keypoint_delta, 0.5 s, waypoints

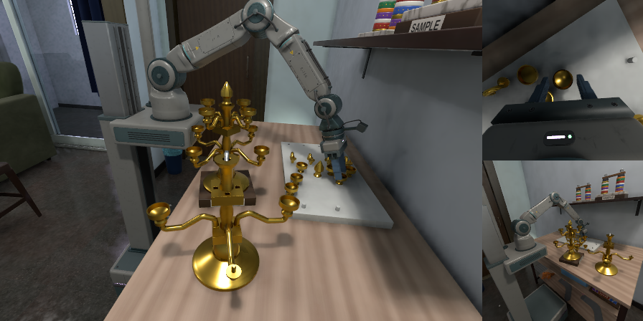R 346 375 678, 31 93 -20, -55 0 -84, 55. Base. Camera 439, 2 45 89, 100 -3 0

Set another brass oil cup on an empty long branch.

R503512499500500499500500499 B500500500
